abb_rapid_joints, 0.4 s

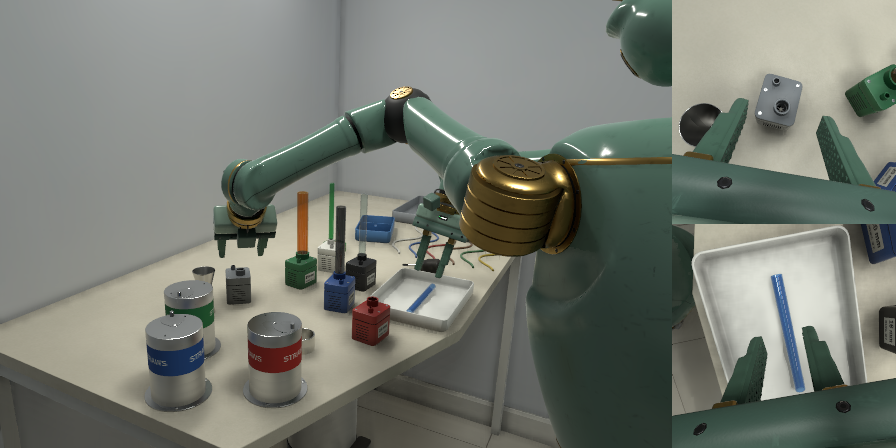R joints 99 -15 -95 57 -101 84 -99, 476 191 84, -11 29 -95, 59 79 17, 34. L joints 118 2 112 99 95 83 49, 525 565 121, 63 8 -77, 10 -100 -3, 64. Torso joints 260. Camera -508 562 480, 94 -17 -28, -17 -98 2
T_ROB_R: MoveAbsJ [99.4,-14.8,-95.4,57.4,-101.3,84.3,-99.5], vmax, fine, tool0;
T_ROB_R: g_MoveTo 34.0;
T_ROB_L: MoveAbsJ [117.7,2.3,112.5,99.3,94.7,82.8,49.0], vmax, fine, tool0;
T_ROB_L: g_MoveTo 64.0;
Set_torso [259.8];

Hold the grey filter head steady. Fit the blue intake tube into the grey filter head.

T_ROB_R: MoveAbsJ [97.8,-15.5,-96.1,54.7,-101.4,83.5,-101.3], vmax, fine, tool0;
T_ROB_R: g_MoveTo 26.0;
T_ROB_L: MoveAbsJ [115.4,2.9,113.8,98.2,97.4,82.1,49.1], vmax, fine, tool0;
